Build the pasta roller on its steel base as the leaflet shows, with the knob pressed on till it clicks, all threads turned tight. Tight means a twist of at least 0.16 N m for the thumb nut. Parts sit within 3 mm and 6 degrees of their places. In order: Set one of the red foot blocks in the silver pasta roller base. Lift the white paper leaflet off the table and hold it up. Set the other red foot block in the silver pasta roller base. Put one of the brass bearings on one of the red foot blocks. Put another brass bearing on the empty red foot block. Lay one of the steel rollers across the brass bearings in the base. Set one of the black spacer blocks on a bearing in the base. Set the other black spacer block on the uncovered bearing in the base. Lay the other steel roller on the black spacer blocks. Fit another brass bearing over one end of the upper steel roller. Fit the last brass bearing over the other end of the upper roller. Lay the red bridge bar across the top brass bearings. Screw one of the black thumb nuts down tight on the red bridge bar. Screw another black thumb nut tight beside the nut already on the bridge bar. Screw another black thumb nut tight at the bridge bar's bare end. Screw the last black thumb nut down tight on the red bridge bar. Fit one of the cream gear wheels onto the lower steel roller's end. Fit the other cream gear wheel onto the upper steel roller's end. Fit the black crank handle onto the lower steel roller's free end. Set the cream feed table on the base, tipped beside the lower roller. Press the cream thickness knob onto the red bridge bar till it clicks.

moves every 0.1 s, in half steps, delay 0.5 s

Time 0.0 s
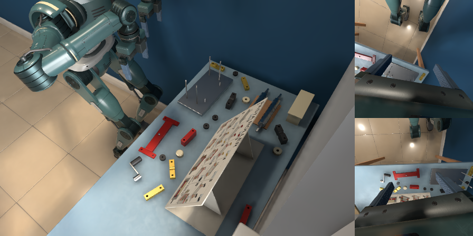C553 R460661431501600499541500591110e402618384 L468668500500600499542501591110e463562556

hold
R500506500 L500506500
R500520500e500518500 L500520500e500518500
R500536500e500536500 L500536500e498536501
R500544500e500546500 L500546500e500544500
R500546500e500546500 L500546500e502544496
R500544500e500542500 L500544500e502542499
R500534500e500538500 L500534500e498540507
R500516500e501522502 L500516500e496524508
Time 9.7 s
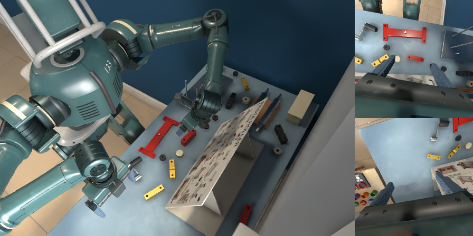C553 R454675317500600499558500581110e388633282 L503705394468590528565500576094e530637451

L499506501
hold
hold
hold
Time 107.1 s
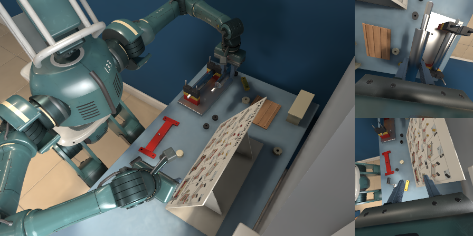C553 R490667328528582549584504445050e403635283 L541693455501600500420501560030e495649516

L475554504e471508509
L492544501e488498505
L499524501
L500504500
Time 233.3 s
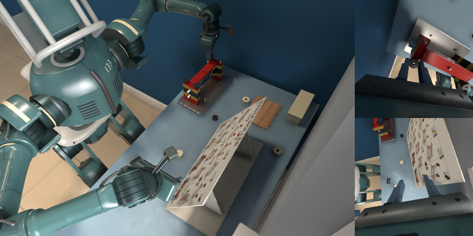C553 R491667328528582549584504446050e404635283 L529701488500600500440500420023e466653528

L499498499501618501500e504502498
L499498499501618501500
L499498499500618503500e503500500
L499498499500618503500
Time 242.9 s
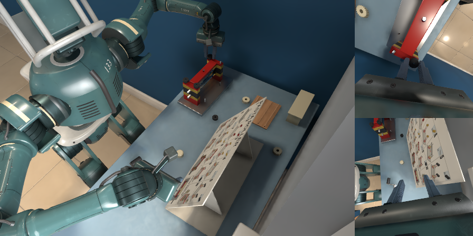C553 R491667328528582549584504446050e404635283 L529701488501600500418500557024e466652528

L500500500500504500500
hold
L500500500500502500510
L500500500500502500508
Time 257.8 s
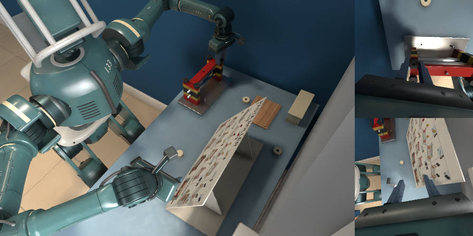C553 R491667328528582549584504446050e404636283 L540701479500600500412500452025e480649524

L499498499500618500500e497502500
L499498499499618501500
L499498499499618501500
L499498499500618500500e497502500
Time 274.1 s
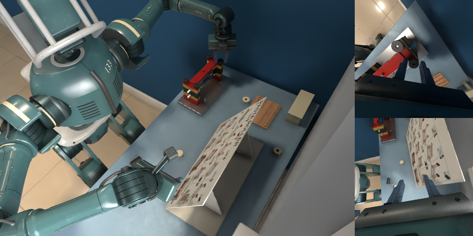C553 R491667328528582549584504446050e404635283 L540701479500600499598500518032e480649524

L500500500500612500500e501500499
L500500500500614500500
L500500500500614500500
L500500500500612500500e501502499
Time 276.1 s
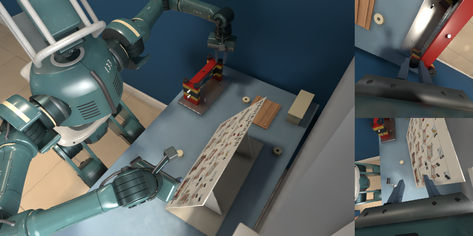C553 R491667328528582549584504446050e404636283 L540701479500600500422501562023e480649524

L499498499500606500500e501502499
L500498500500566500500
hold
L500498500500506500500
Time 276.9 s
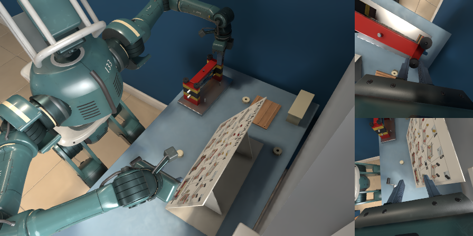C553 R491667328528582549584504446050e404636283 L540701479501600500544500590023e480650524

hold
L500496500
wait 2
L500496500500454500510
L500496500500406500508
L499498499500390500500e503502497
L500500500500388500500
L500500500500386500500
L500502500500386500500e501500499
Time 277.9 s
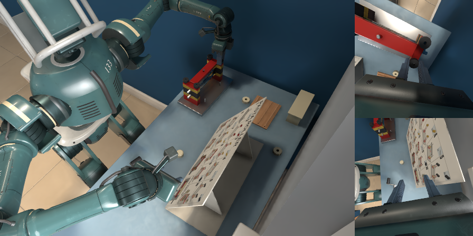C553 R491667328528582549584504446050e404636283 L540701479501600500521500598030e480649524

L500500500500388500500
L500500500500388500500e501504499
L499500499500388500500
L500500500500402500482
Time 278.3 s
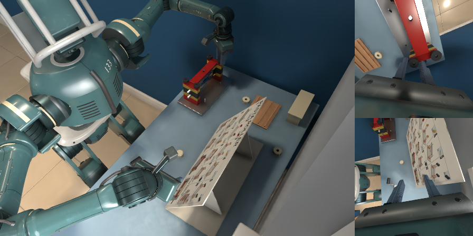C553 R491667328528582549584504446050e404636283 L540700479500600500449500586031e480649524

L500500500500480500500
L500500500500564500500e497506500
L500500500500602500500
L500500500500608500500
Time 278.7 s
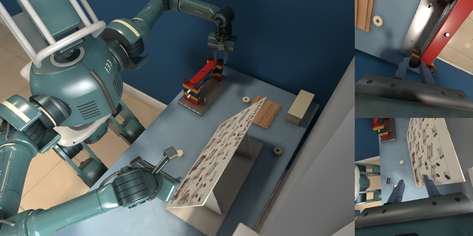C553 R491667328528582549584504446050e404636283 L540701479500600500402500518031e480649524

L500500500500610500500
L500500500500612500500e497504500
L500500500500612500500
L500500500500604500500
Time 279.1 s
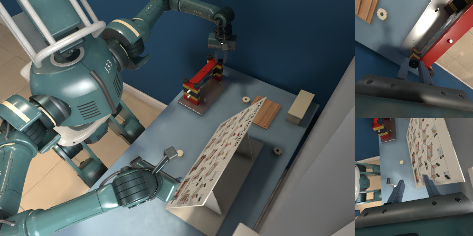C553 R491667328528582549584504446050e404636283 L540701479500600500409500541024e480650524

L500500500500564500500
L500500500500524500500
hold
hold
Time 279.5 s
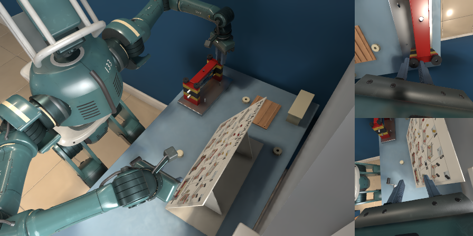C553 R491667328528582549584504446050e404636283 L540701479501600500468500595024e480649524

hold
hold
L500502500
hold
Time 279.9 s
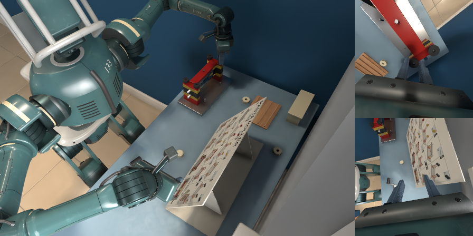C553 R491667328528582549584504446050e404636283 L540701479501600500495500600025e480649524

hold
L500502500500504500510
L500502500500504500508
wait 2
L500488500
L500464500
L503452479494492500509
L507458442486478501500e532506486
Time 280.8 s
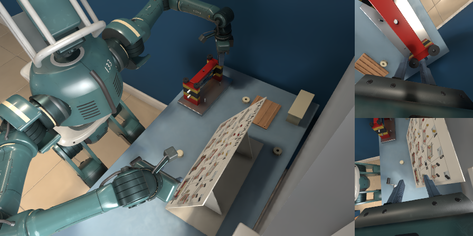C553 R491667328528582549584504446050e404636283 L540701479501600500497500600033e480649524

L514476413477466501515
L524498401470460503500
L533516403468454506500
L541528410465452509500
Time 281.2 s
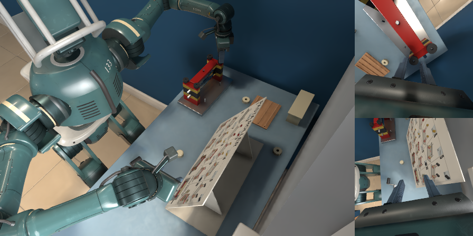C553 R491667328528582549584504446050e404636283 L540694478501600498495502600035e481649524

L547532418464452510500
L550534427463452515500
L552534431463452518500
L552534434463454520500
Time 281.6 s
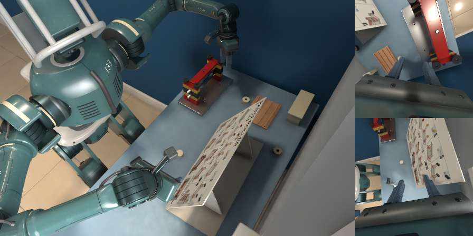C553 R491667328528582549584504446050e404636283 L545693457502598478466521592050e490649520

L550534435463456523500
L552536436463458526500
L555536436460460529500
L556536435461462532500
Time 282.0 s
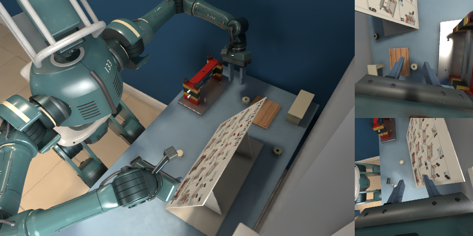C553 R491667328528582549584504446050e404636283 L556700440503588453433537565050e497648515

L556538432462464533500e554516443
L559540429464468535500
L560538430466472532500
L554540431470478530500
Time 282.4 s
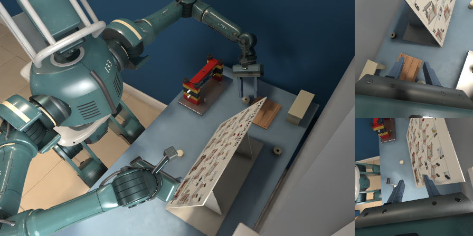C553 R491667328528582549584504446050e404636283 L567707426505572431411534529050e506650507

L543534437477484522500
L526528450488492513500
L512518468496496504500
L505508486
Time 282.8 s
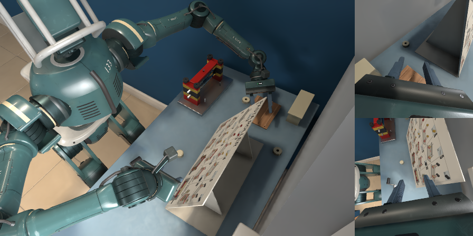C553 R491667328528582549584504446050e404636283 L580715410507553415401512500050e518656493

hold
hold
hold
L503508484
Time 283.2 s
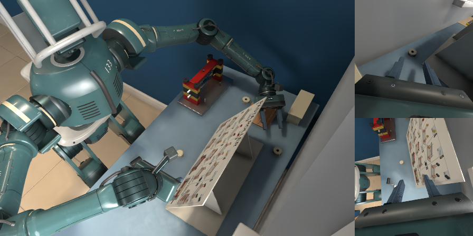C553 R491667328528582549584504446050e404636283 L586721399507544410400500492050e523664480

L505518464
L506524452
L506524452
L504524450
L506522452
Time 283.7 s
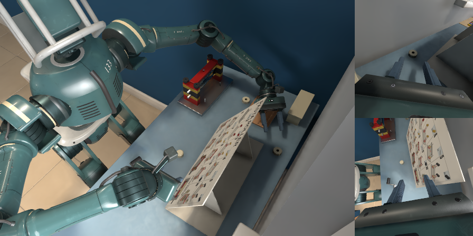C553 R491667328528582549584504446050e404636283 L587722397508544410400500491050e523665479

L504520460
L503514470
L501508484
hold
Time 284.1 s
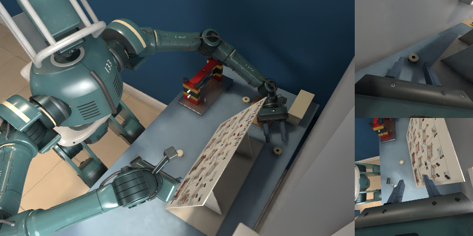C553 R491667328528582549584504446050e404636283 L588727387508544410400500492050e525669469

L501500501
L501500501500500500470
hold
hold
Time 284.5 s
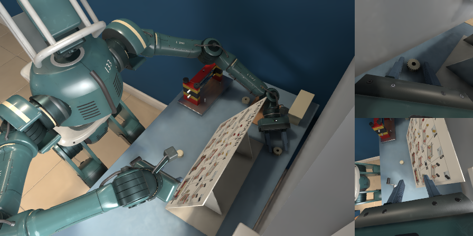C553 R491667328528582549584504446050e404636283 L588730380508544410400500492050e526672462

hold
hold
hold
hold
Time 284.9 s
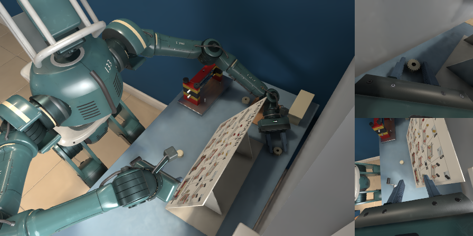C553 R491667328528582549584504446050e404636283 L589730380508544410400500492031e526672461

hold
L499476510504500498500
L494454524513502498500
L490444553525504496500
L483448582539506495500e501402568
L479462602549508493500e491394564
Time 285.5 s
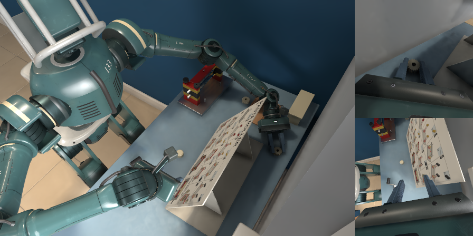C553 R491667328528582549584504446050e404636283 L589730380508544410400500492030e526672461

L476478613556508494500e483412552
L477490619562510494500e481436545
L475500623566514495500e481464539
L477504624568514496500e483486533
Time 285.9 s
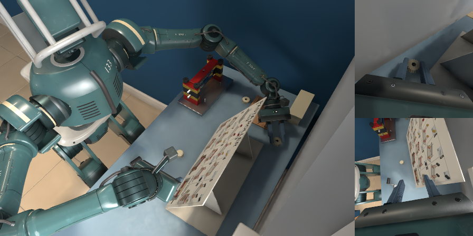C553 R491667328528582549584504446050e404636283 L586720391507559420400505494030e526656474

L480504627568514496500e486496528
L479504629568514499500e488496519
L477504627568514502500e491498513
L477506624564514504500e494508513
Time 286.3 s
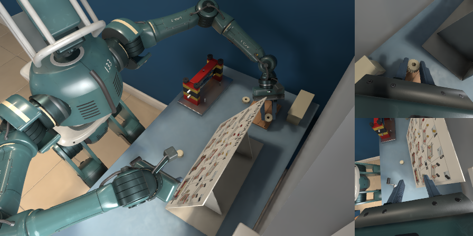C553 R491667328527582549584504446050e404636283 L580717419506591458401510508030e522642486

L477512622560514505500e494512513
L478524617553512507500e495516512
L479532605546510506500e495522512
L484538574531508504500
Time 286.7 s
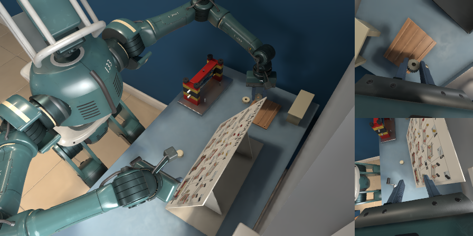C553 R491667328528582549584504446050e404636283 L575718447504600505402503522030e519642491

L491538540517504502500
L498522517
L499508504501500501500
L500500500
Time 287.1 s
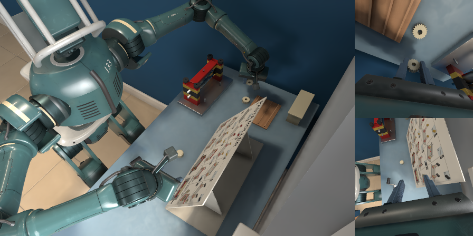C553 R491667328528582549584504446050e404635283 L571723469502592538404491528030e517645495

hold
hold
L501508499498500493500
L501518499498500485500
